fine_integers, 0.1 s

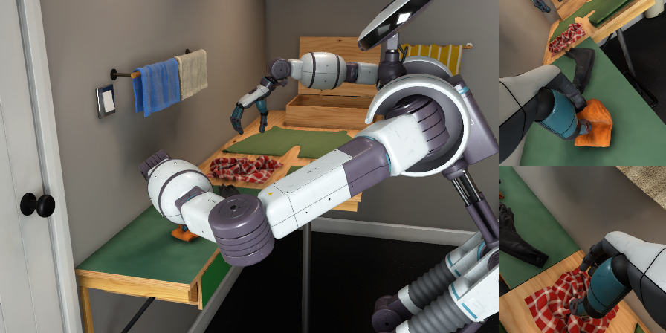R 675 -465 981, -1 0 -100, 91 42 -1, 60, tips 21 17 153, 30 98 154, 6 98 154. L 724 86 820, 0 -8 -100, -4 100 -8, 10, tips 21 -42 154, 30 -72 154, 6 -72 154. Base. Camera 110 1500 1491, 27 -91 -31, -96 -27 -2
67538,-46481,98104,-16835,-26468,125,6041,2135,1724,15321,2967,9794,15420,607,9816,15409,72418,8592,82024,-633,31357,-1236,984,2112,-4175,15367,3017,-7244,15439,598,-7154,15434,0,0,0

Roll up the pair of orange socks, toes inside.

67538,-46503,98090,-16834,-26466,115,6017,2145,1699,15301,2936,9806,15419,606,9802,15408,72417,8418,82520,-629,31348,680,752,2125,-4371,15313,3007,-7109,15397,605,-7089,15412,12,4,-1
